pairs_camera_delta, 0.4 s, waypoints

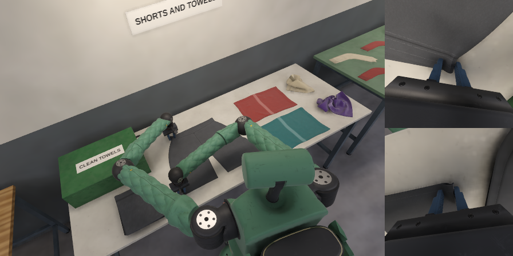R -67 399 1404, 11 65 75, -89 41 -22, 26. L -154 73 1702, 11 66 74, -89 40 -22, 30. Base. Camera 1317, -11 -66 -75

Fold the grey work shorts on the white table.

R: position x=+6 y=-2 z=+2 rotation rx=-0.2 ry=-0.2 rz=+0.2 grip=-11 | L: position x=+7 y=-2 z=+3 rotation rx=+0.0 ry=+0.1 rz=+0.0 grip=-17 | base forward=+0 left=+0 turn_left=+0.0
